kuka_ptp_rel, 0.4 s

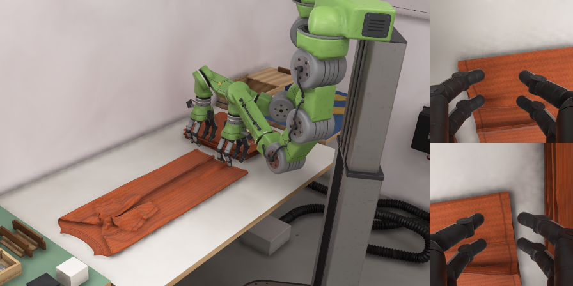R joints 10 -22 51 79 127 139 -112, 428 -262 876, 0 0 -100, -66 -75 0, 39, tips 18 -28 147, 18 28 146, -18 28 146, -18 -28 146. L joints -55 -1 21 96 112 156 36, 298 -108 882, 0 1 -100, 66 75 1, 40, tips 18 28 147, 18 -28 146, -18 -29 146, -18 28 147. Torso joints 764. Base. Camera 255 1581 1776, 6 -89 -44, -99 -9 6

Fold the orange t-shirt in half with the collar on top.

R: PTP_REL {A1 -0.75, A2 1.72, A3 -2.94, A4 -1.31, A5 3.37, A6 -4.94, A7 -2.49}
R: GRIP(39.8)
L: PTP_REL {A1 -5.20, A2 7.63, A3 -9.19, A4 -2.70, A5 8.48, A6 -10.22, A7 20.10}
L: GRIP(40.0)
